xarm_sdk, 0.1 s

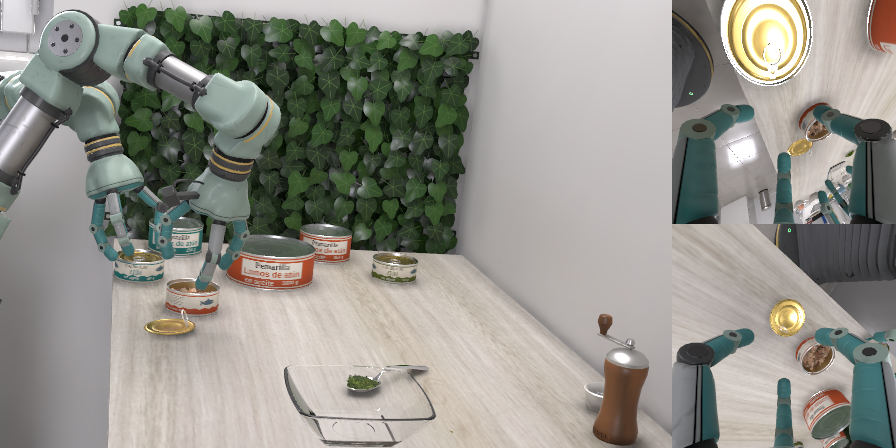R 253 -524 110, 2 28 -96, 65 73 23, 79, tips 0 -46 147, 41 24 147, -41 24 147. L 338 -312 76, 4 -43 -90, 90 -37 22, 75, tips 0 46 147, 40 -23 146, -39 -22 147. Camera -889 -1479 523, 82 52 -22, 55 -83 10
right.set_servo_cartesian([252.8, -524.4, 110.1, 166.7, -9.8, 140.6])
right.set_gripper_position(470)
right.move_thumb(0.0, -46.3, 146.9)
right.move_index(41.4, 23.8, 146.6)
right.move_middle(-41.4, 24.0, 146.6)
left.set_servo_cartesian([337.6, -311.6, 76.4, 166.5, 21.7, 62.8])
left.set_gripper_position(450)
left.move_thumb(0.0, 45.7, 146.7)
left.move_index(39.9, -23.0, 146.3)
left.move_middle(-39.1, -22.4, 146.8)

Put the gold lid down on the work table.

right.set_servo_cartesian([252.6, -530.0, 132.4, 165.8, -11.4, 140.7])
right.set_gripper_position(476)
right.move_thumb(0.0, -46.5, 146.0)
right.move_index(41.3, 23.6, 146.8)
right.move_middle(-41.5, 24.0, 146.8)
left.set_servo_cartesian([338.3, -311.8, 75.9, 166.6, 21.7, 62.8])
left.set_gripper_position(451)
left.move_thumb(0.0, 46.0, 146.7)
left.move_index(39.9, -22.9, 146.4)
left.move_middle(-39.6, -22.4, 146.6)
